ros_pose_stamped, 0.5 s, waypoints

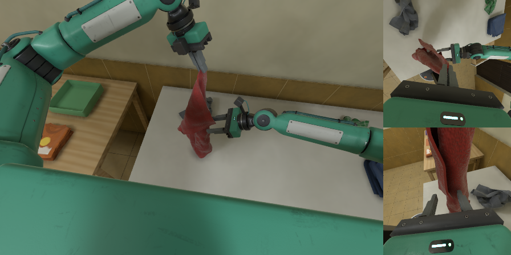R 513 -14 1115, 10 85 -52, 99 -11 1, 50. L 555 42 1357, -5 -43 -90, -42 -81 41, 3. Base. Head 9 57. Camera 126 10 1691, 53 8 -84, 15 -99 0
right_pose: {position: {x: 0.5128, y: -0.0140, z: 1.1145}, orientation: {x: -0.650, y: -0.582, z: -0.366, w: 0.324}}
right_gripper: {position: 0.0502}
left_pose: {position: {x: 0.5549, y: 0.0423, z: 1.3565}, orientation: {x: 0.950, y: -0.217, z: 0.027, w: 0.222}}
left_gripper: {position: 0.0028}
base: {forward: 0.0000, left: 0.0000, turn_left: 0.000}
head: {pan: 0.148, tilt: 1.000}

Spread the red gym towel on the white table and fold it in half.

right_pose: {position: {x: 0.5125, y: -0.0148, z: 1.1144}, orientation: {x: -0.650, y: -0.582, z: -0.367, w: 0.323}}
left_pose: {position: {x: 0.5545, y: 0.0419, z: 1.3569}, orientation: {x: 0.950, y: -0.218, z: 0.027, w: 0.222}}
left_gripper: {position: 0.0037}
base: {forward: 0.0000, left: -0.0001, turn_left: 0.000}
head: {pan: 0.147, tilt: 1.000}
